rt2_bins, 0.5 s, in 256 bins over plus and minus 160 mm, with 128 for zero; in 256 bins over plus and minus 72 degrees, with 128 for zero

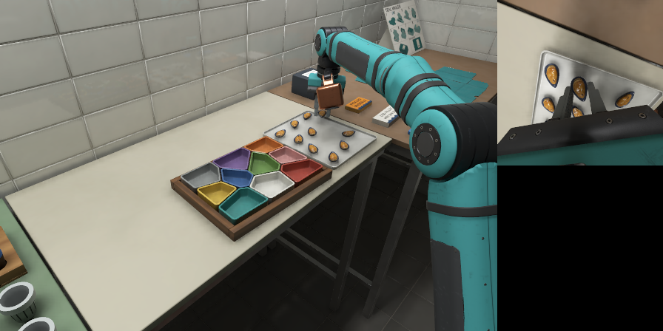R 821 -377 45, 0 1 -100, -76 -65 0, 28. Camera 146 433 539, 66 -50 -57, -60 -80 0

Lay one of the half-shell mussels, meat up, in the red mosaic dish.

0 80 202 149 127 128 96 196
